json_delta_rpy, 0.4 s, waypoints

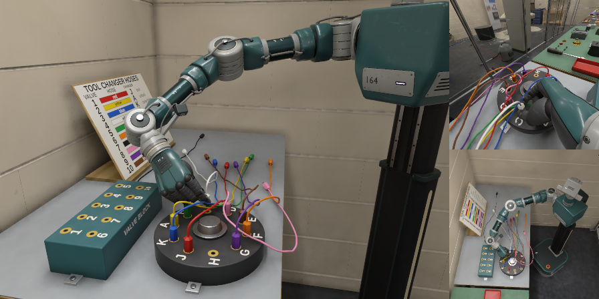R 547 -72 75, -61 18 -77, 30 95 -2, 3, tips 13 33 125, 16 56 126, 7 45 62, -11 43 55, -22 42 51. Base. Camera 808 504 404, -45 -83 -32, -88 47 1

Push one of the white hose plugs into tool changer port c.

{"arm": {"position": {"x": -1.4, "y": 0.0, "z": 17.1}, "rotation": {"roll": 0.4, "pitch": 0.2, "yaw": -5.6}, "grip": 0.00, "thumb": {"thumb_x": 4.4, "thumb_y": 19.0, "thumb_z": -6.5}, "index": {"index_x": 3.6, "index_y": -18.5, "index_z": -7.5}, "middle": {"middle_x": 0.0, "middle_y": 0.1, "middle_z": 0.2}, "ring": {"ring_x": 0.4, "ring_y": -0.6, "ring_z": 0.2}, "little": {"little_x": 0.6, "little_y": -0.2, "little_z": 0.4}}}
